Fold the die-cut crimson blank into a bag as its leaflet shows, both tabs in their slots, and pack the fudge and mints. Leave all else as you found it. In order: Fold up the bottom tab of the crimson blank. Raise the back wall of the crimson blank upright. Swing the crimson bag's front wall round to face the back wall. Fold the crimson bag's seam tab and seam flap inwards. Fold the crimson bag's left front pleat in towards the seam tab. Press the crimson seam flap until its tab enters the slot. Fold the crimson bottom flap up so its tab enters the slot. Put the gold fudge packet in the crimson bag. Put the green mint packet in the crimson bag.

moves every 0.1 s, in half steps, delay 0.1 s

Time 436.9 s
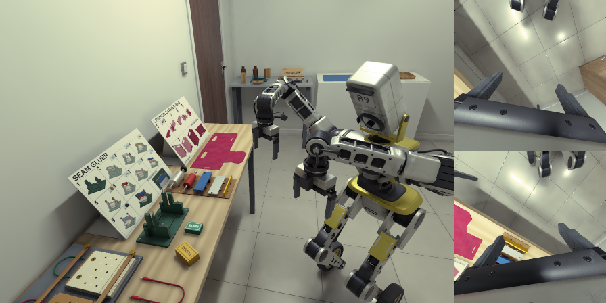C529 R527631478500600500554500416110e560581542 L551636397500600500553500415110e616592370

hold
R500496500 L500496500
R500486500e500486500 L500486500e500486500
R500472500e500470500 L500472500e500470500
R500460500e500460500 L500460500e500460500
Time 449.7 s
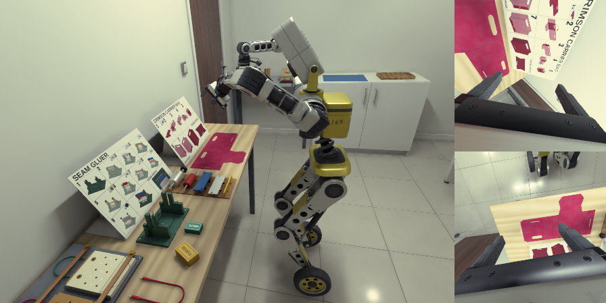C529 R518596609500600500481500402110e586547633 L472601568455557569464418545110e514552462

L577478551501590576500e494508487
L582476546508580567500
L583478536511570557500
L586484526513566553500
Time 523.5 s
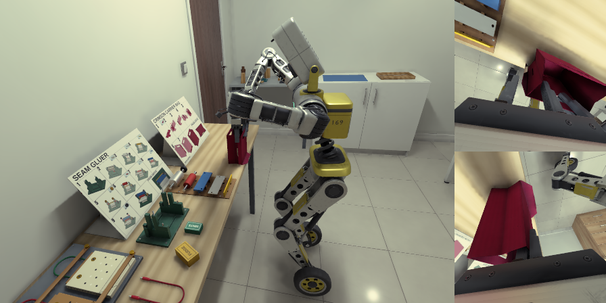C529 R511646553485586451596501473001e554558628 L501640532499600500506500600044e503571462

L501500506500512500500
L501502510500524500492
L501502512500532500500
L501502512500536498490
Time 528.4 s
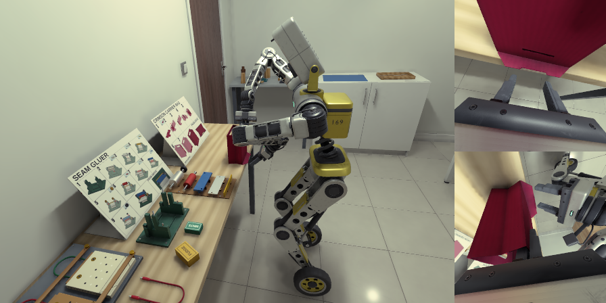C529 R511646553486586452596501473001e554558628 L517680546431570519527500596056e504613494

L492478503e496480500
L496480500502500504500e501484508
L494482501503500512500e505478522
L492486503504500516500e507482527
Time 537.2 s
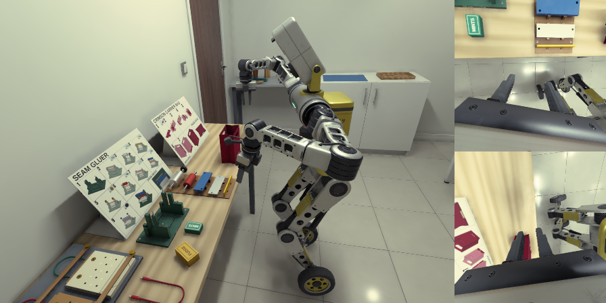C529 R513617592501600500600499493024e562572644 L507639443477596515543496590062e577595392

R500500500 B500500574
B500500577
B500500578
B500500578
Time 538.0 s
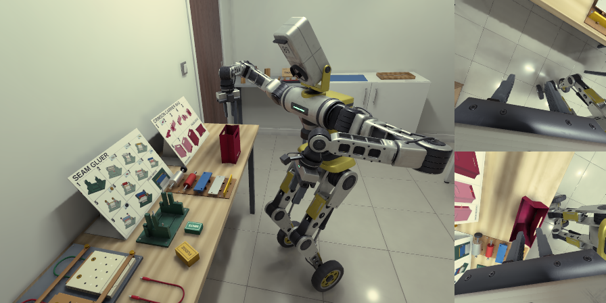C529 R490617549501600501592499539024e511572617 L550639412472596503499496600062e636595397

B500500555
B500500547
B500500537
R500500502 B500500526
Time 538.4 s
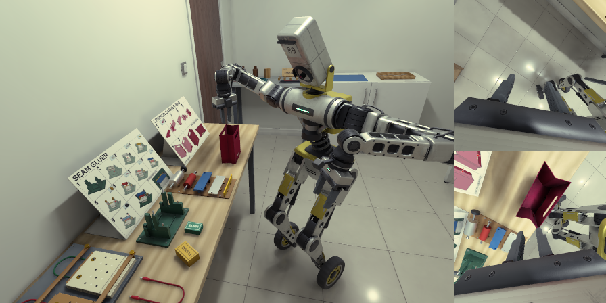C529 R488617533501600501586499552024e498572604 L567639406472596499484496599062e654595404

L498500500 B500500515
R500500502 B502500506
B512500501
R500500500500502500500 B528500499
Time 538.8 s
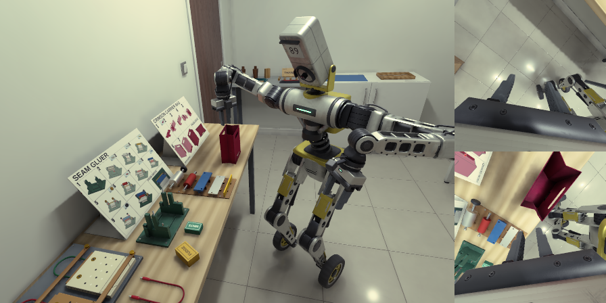C529 R486616530500600500584500554024e495572600 L569639405472596498482496598062e656595405

B540500500
R496502497500500500500 B543500500
B535500500
B520500500
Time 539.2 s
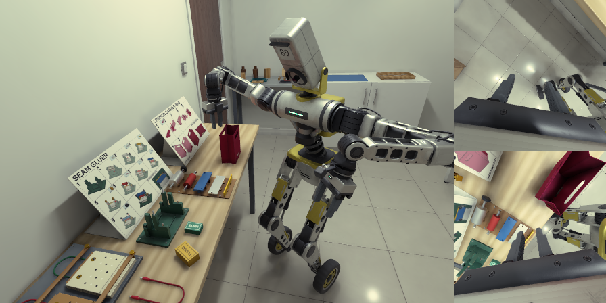C529 R472617519500600500585500553024e481572590 L555639394472596499482496598062e642595394

B505500498
B498500490
B498500478
R498502502 L496500500 B500500467
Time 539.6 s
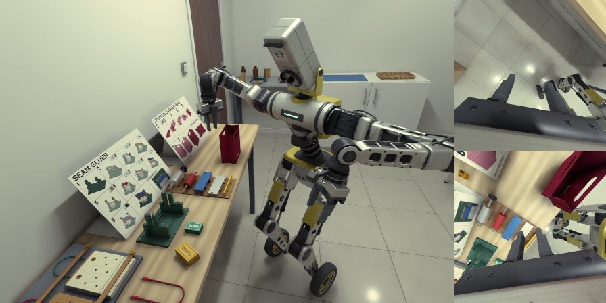C529 R472616521500600500586500552024e483572593 L552639394472596499484496599062e637595392

B500500457
B500500449
B500500441
B500500434
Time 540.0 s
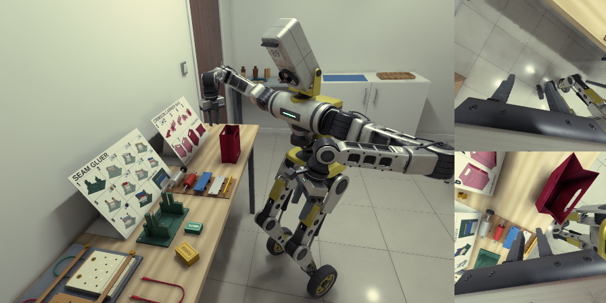C529 R475617539500600500593500537024e497572607 L533639400472596504500496600062e619595384

L498500500 B500500428
R500500502 B501500424
L500500500500502500500 B501500422
B500500421
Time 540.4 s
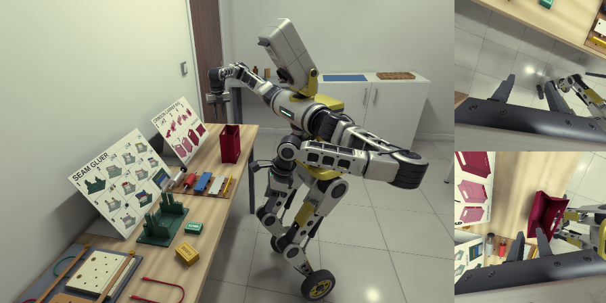C529 R483617559500600500598500518024e521573623 L512639412474596509520496598062e589595379

L500500502 B499500422
B500500424
L500500500 B500500428
B500500433
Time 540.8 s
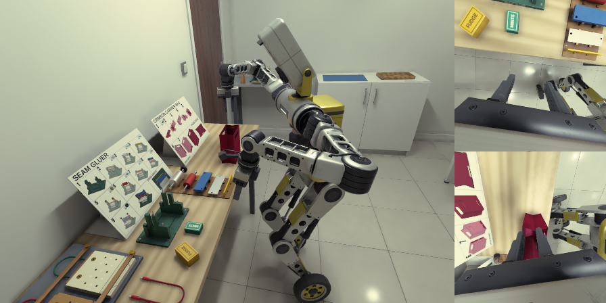C529 R497617580500600500600500495024e548573633 L491639430477596515543496590062e558595380

B500500439
B500500447
B500500456
R500500498 L502500498 B500500466
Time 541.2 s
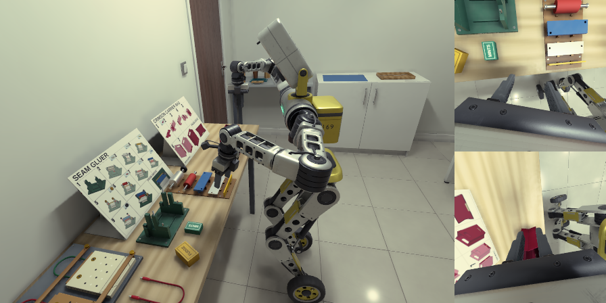C529 R510617593500600500597500477024e569573637 L478639447480596519558496581062e537595385

B500500476
B500500486
R498500498 L500500498500498500500
hold
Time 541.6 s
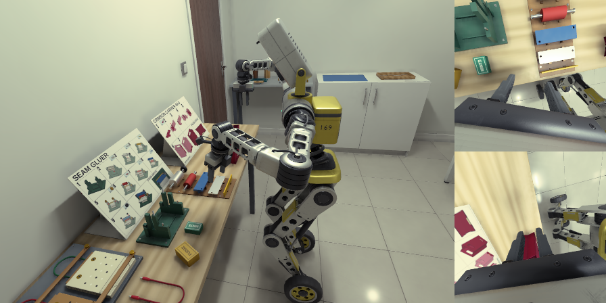C529 R516617597500600500596500471024e575572637 L475639453481596520563496578062e532595388

hold
hold
hold
L497502478502502504500
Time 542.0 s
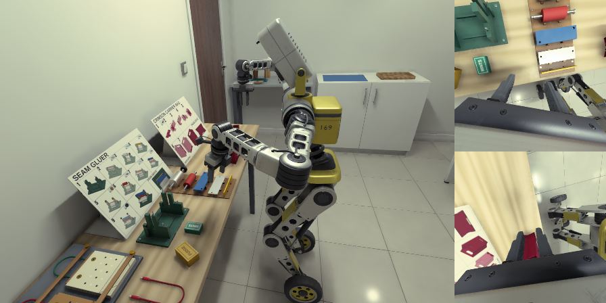C529 R515617597500600500596500471024e575572637 L475639453481596520562496578062e532595387

L492506453507502509500
L489510425514504512500
L486512405516506516500
L483514395516506518500
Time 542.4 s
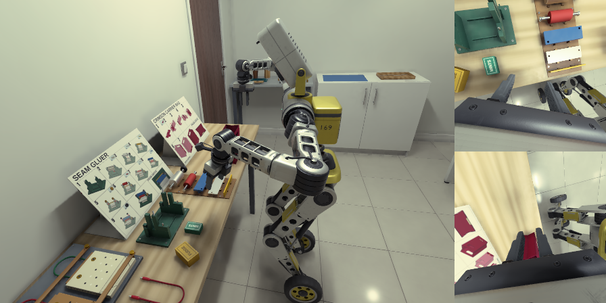C529 R515617597500600500596500471024e575572637 L472641435472591530565495576062e548600384

L483516395514504518500e574528499
L483518397514504518500e559528503
L482518399517506520500e545526505
L481520398515506520500
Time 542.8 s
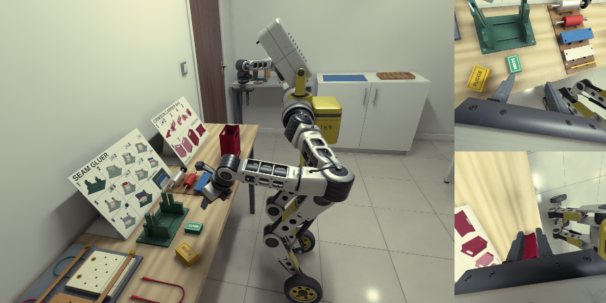C529 R515617597500600500596500471024e575572637 L469645415462583541568495573062e561605384

L479524398515506520500
L480526400515504520500
L478530402515504520500e480514500
L476540406514504518500e462516501
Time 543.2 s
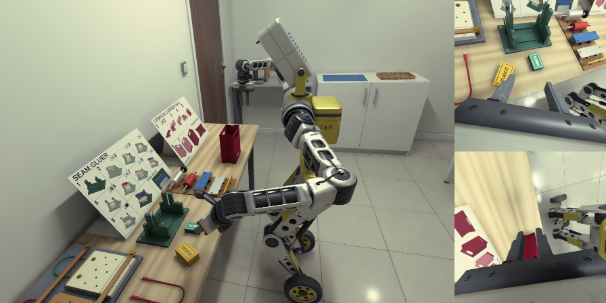C529 R515617597500600500596500471024e575572637 L465650394452571552571497570062e560608385

L473548415512504519500
L477548442508502515500
L482544470503502510500
L491528489
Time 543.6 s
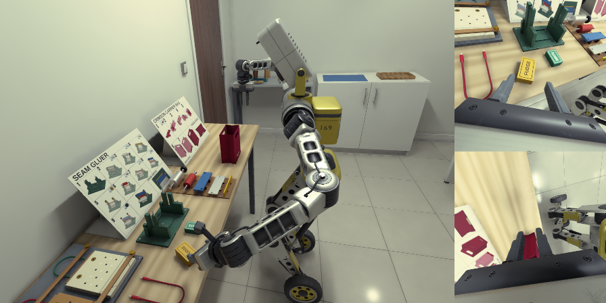C529 R515617597500600500596500471024e575572637 L460661380446561558573500568062e549608385

hold
L500502500
L500500500
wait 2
L493516509e488488499
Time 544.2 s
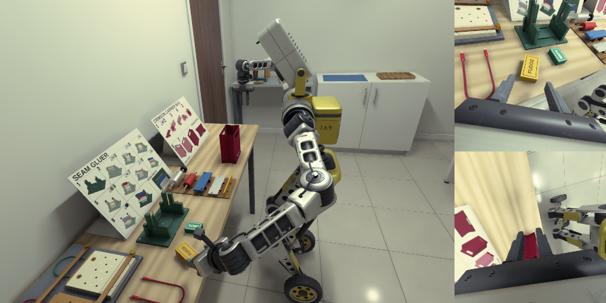C529 R515617597500600500596500471024e575572637 L459662380446561558573500568062e548608385

L486530514e474474501
L482534516e460464501
L480534519e454466506
L482534518
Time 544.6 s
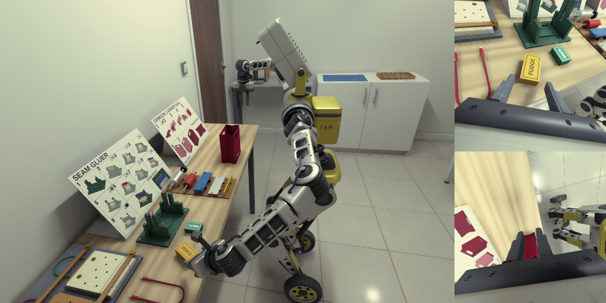C529 R515617597500600500596500471024e575572637 L455669385446562558573500568062e540602385

L482528516
L486522516
L488516514
L495508507500498500500
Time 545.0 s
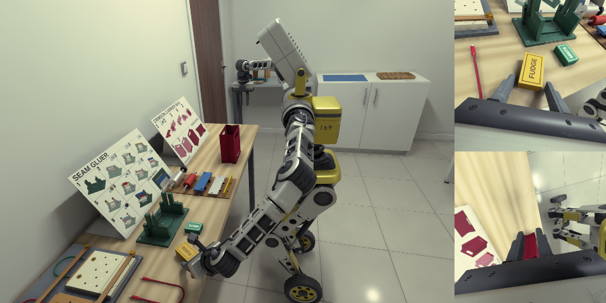C529 R515617597500600500596500471024e575572637 L453674387446562558573500568062e533599387

L498502500
hold
hold
L500500500500500500497
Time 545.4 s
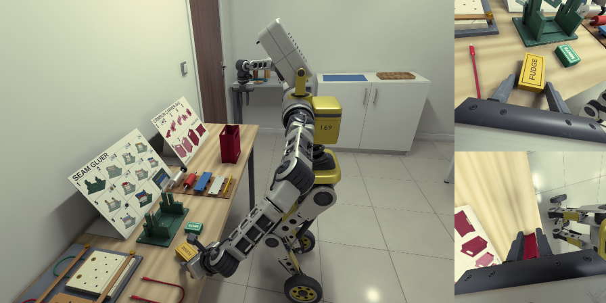C529 R515617597500600500596500471024e575572637 L452674387446562557573500569062e533599387

hold
L500500500500500500497
hold
L500500500500500500497
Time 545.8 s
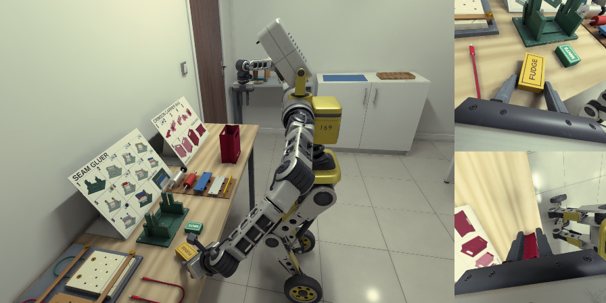C529 R515617597500600500596500471024e575572637 L452674387446562557573500569053e533599387

hold
L500500500500500500497
hold
L500500500500500500497
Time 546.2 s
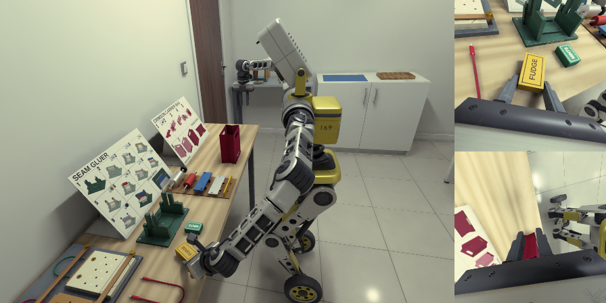C529 R515617597500600500596500471024e575572637 L452674387446562557573500569047e533599387

hold
L500500500500500500497
hold
L500500500500500500497
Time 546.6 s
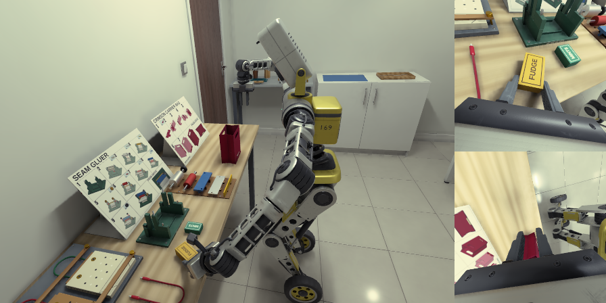C529 R515617597500600500596500471024e575572637 L452674387446562557573500569044e533599387

hold
L502498500
L502488498500500500497
L503474496
L505462495
L511456491e537502489
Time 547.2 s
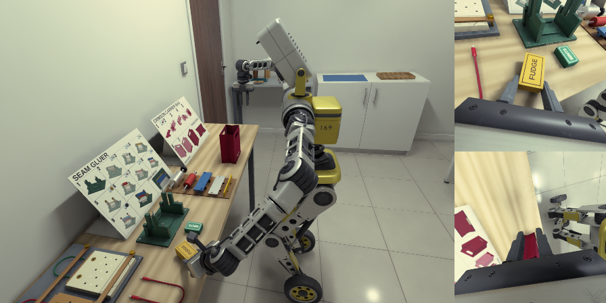C529 R515617597500600500596500471024e575572637 L453670387446562557573500569044e538601386

Re500496498 L511452489e532498494
L511456489e527496493
L507472493
hold
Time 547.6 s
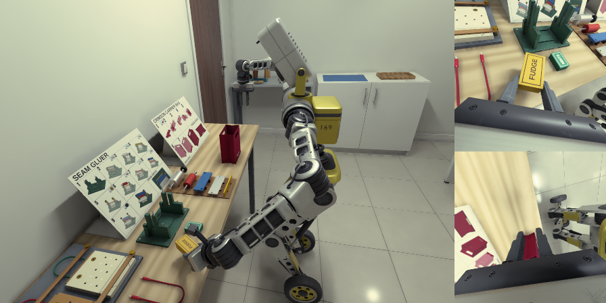C529 R515617597500600500596500471024e575572637 L455661384446562557573500569044e544600384

L500498500
hold
hold
L501482512500500498500
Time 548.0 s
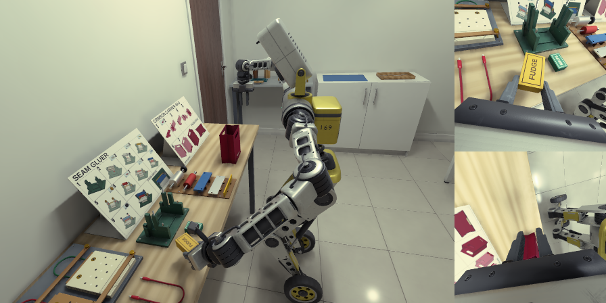C529 R515617597500600500596500471024e575572637 L455660384446562557573500569044e544600384

L505462524499500494500
L508442535497498490500
L512430547492496487500
L513426557490496483500
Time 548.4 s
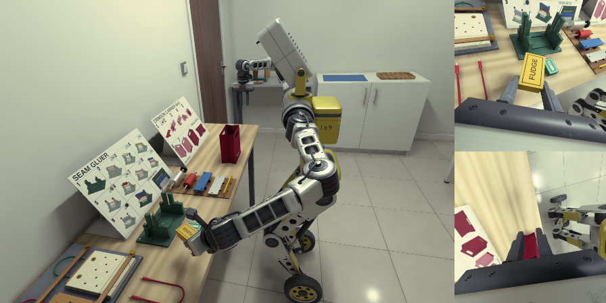C529 R515617597500600500596500471024e575572637 L457649392450567554572497570044e552599384

L516432563490494481500
L514440569489494479500
L517444572487494479500
L518452578487494477500e484496498
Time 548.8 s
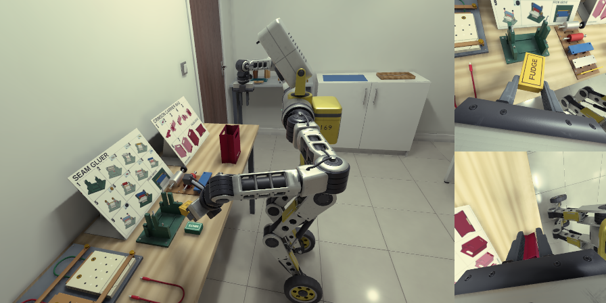C529 R515617597500600500596500471024e575572637 L461634408460580544567493574044e555596384

L518458580487492475500e472500501
L518464584485490476500e458498503
L519468586485490478500
L519472588487490477500
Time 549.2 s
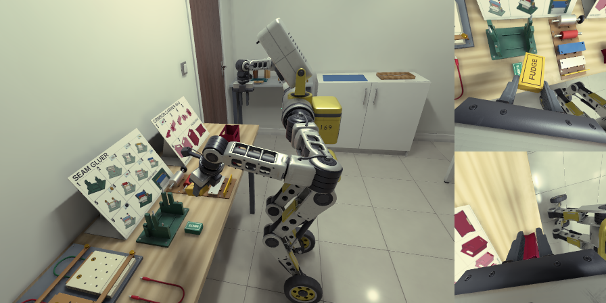C529 R515617597500600500596500471024e575572637 L465627427472591532561491579044e547596384

L521476588487492477500
L521480590487492479500
L519480590488490481500
L521480590488490481500
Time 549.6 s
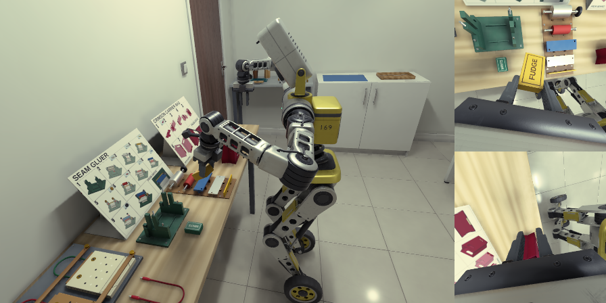C529 R515617597500600500596500471024e575572637 L469622446485597520554491584044e530594388

L521482592490490483500
L521484592490490485500
L521484592490490485500e416478557
L521484592492490485500e421474564
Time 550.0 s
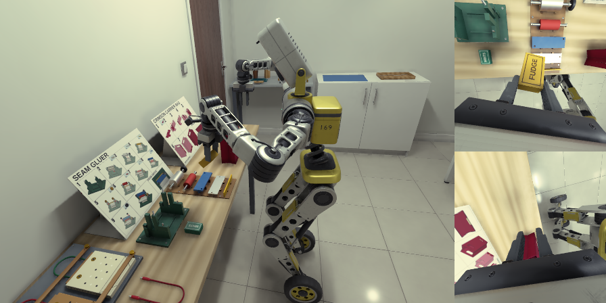C529 R515617597500600500596500471024e575572637 L474618466495599512546492588044e511591399

L521486592492490487500e426472572
L521486592492490487500e431476577
L522486594493492489500e441464580
L520486594495492491500e453456580
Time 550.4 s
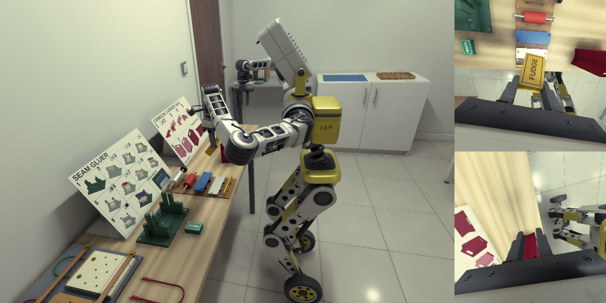C529 R515617597500600500596500471024e575572637 L479616487503600505540494592044e496585415

L521488592495490491500e460460584
L521490592495492491500
L522490594495492491500
L522490594495492493500
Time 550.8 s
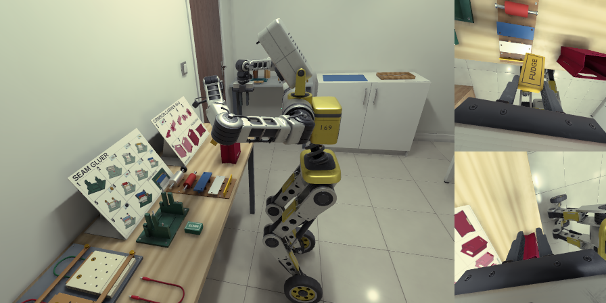C529 R515617597500600500596500471024e575572637 L483614504510600502534495594044e487578435

L522492594495492493500
L522496594497494494500
L522498594497494494500
L522498594495494495500
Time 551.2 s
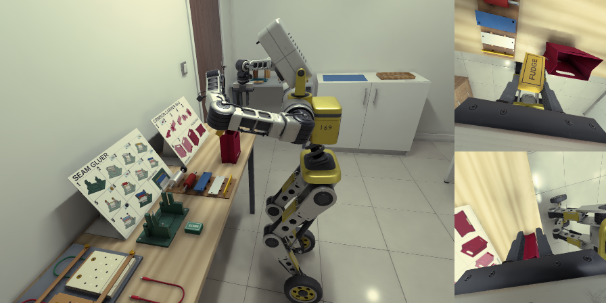C529 R515617597500600500596500471024e575572637 L488612528515599498528497596044e484575456

L522502594495494495500
L522506594497494494500
L521510590498496496500
L517510572498496496500
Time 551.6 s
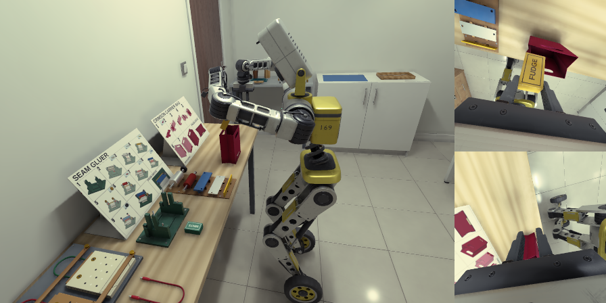C529 R515617597500600500596500471024e575572637 L493614548519598495525500597044e487574477

L512508551
L505504526
L501502508500500500500
hold
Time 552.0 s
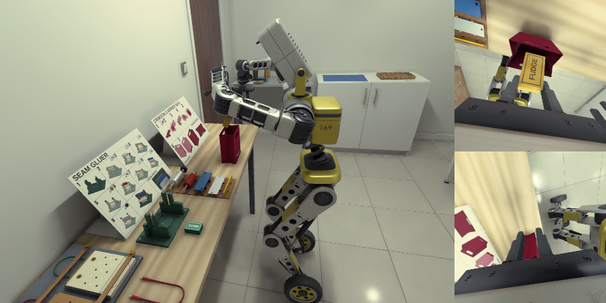C529 R515617597500600500596500471024e575572637 L494615552520598495524500597044e489574485

hold
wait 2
L502532502500502500500
L502568502500504500500
L502586502
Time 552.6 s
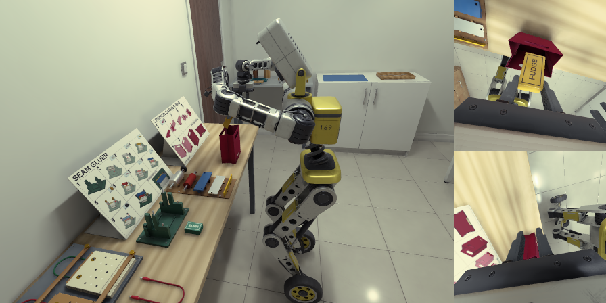C529 R515617597500600500596500471024e575572637 L494620553520598495525500597044e488578484

L500586500
L500586500
L500586500
L500578500
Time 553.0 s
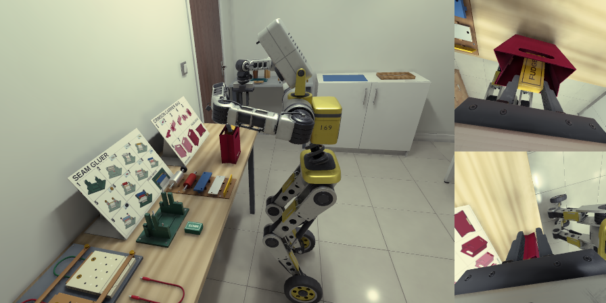C529 R515617597500600500596500471024e575572637 L494639553520598495525500597044e486588484

L500564500
L500546500
L500530500
hold
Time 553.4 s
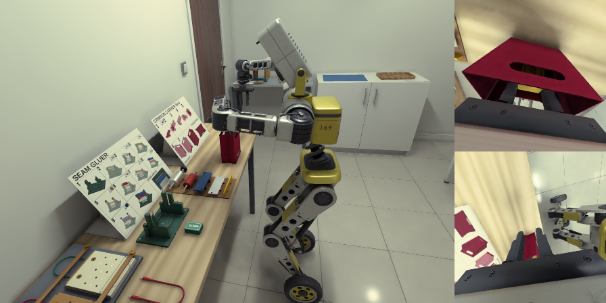C529 R515617597500600500596500471024e575572637 L494652553520598495525500597044e486593484

L500502500500502500513
hold
hold
L500500500
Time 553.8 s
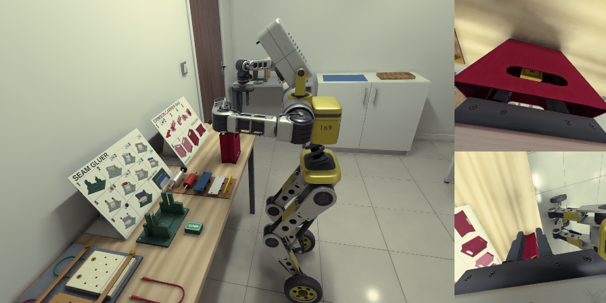C529 R515617597500600500596500471024e575572637 L494653553520598495526500597057e486593484

hold
hold
L500470500
L500438500
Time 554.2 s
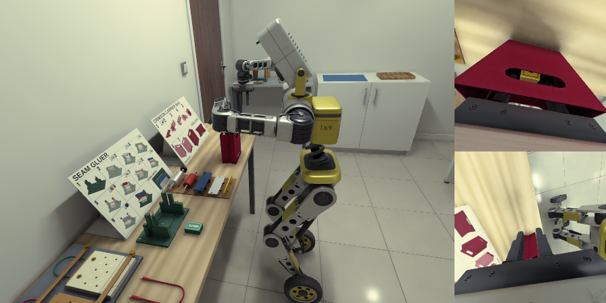C529 R515617597500600500596500471024e575572637 L494652553520598494526500597057e486592484

L500426500
L500430498
L498436496
L495442491500498502500
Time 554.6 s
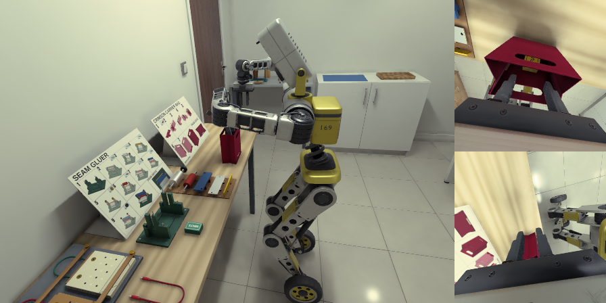C529 R515617597500600500596500471024e575572637 L494637553520598495526500597057e486584483

L482438470501498506500
L471434445501500508500
L460448424503500510500
L455468413504500514500
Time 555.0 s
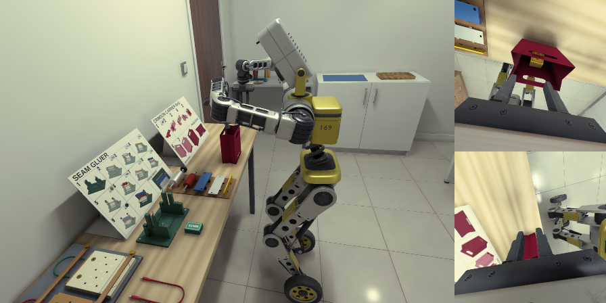C529 R515617597500600500596500471024e575572637 L490623544515599496526500597057e485577472

L454484405504500516500
L458494402504502516500
L458502402504502516500
L460508402504500518500
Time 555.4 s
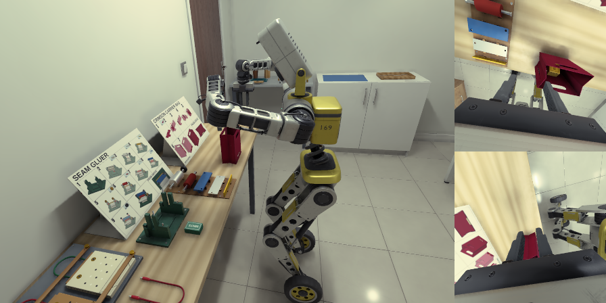C529 R515617597500600500596500471024e575572637 L479620521502600500526499597057e484576450

L462514400504500518500
L466516399502500518500
L468518401504500518500e536514399
L470520401504500518500
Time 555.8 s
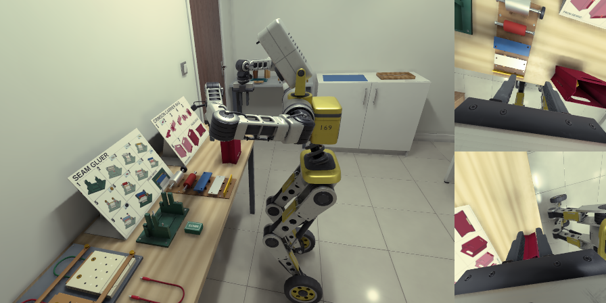C529 R515617597500600500596500471024e575572637 L471624499489599504526500597057e490580427

L471522399504500520500
L474524400504500520500
L478526402504500520500
L480528400504500520500
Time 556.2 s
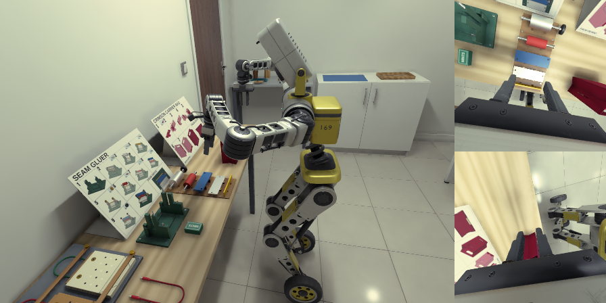C529 R515617597500600500596500471024e575572637 L465629477474596507526500596057e503587406

L484530399504500520500
L486530401505500522500
L490532402507500521500
L492536402507500521500
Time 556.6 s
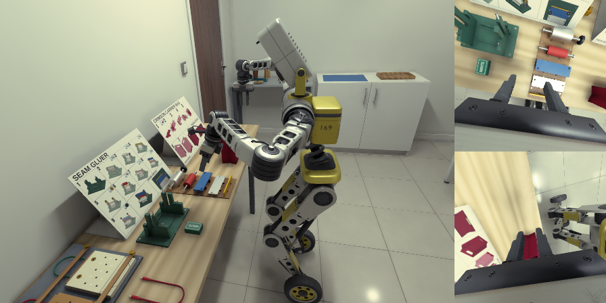C529 R515617597500600500596500471024e575572637 L462636456459591512527500596057e525594390

L496538402505500522500
L498540403505500522500
L503544407507500521500e615516486
L505548409507500521500e606516495
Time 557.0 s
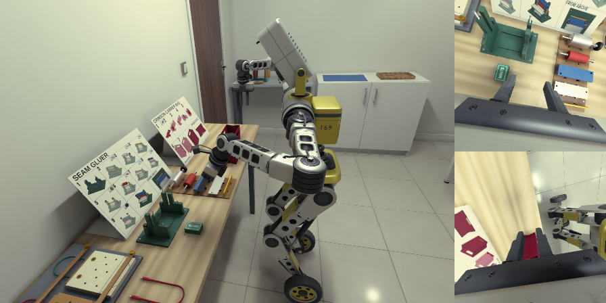C529 R515617597500600500596500471024e575572637 L462645435445582516527500596057e550598384

L508554414507500521500
L509562424504500520500
L506560447504500514500
L501548474503500510500
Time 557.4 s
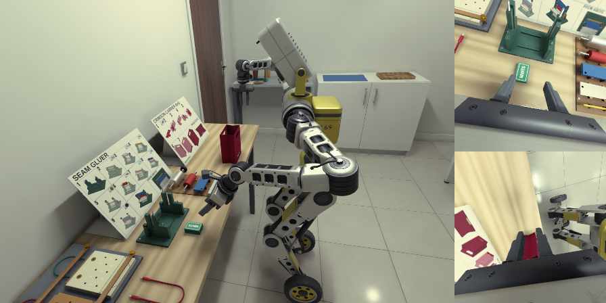C529 R515617597500600500596500471024e575572637 L464657419435573519527500596057e565599384

L499528490
hold
hold
hold
